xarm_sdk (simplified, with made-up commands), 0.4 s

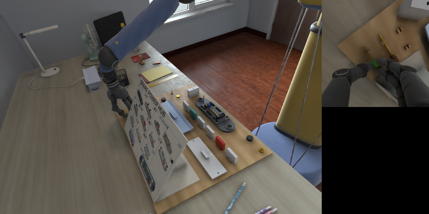R 942 -558 45, -4 18 -98, -59 79 16, 13, tips 0 -19 176, 15 17 178, -15 17 178. Camera 1191 188 707, -41 -64 -65, -77 62 -13
arm.set_servo_cartesian([942.3, -558.0, 45.3, 170.6, 4.4, -143.8])
arm.set_gripper_position(72)
arm.move_thumb(0.0, -18.5, 176.2)
arm.move_index(15.2, 16.8, 178.0)
arm.move_middle(-15.2, 17.0, 178.4)

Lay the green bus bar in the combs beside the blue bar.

arm.set_servo_cartesian([942.5, -557.6, 46.1, 170.6, 4.4, -143.8])
arm.set_gripper_position(23)
arm.move_thumb(0.0, -14.5, 177.2)
arm.move_index(15.2, 11.7, 178.0)
arm.move_middle(-15.2, 11.0, 178.4)
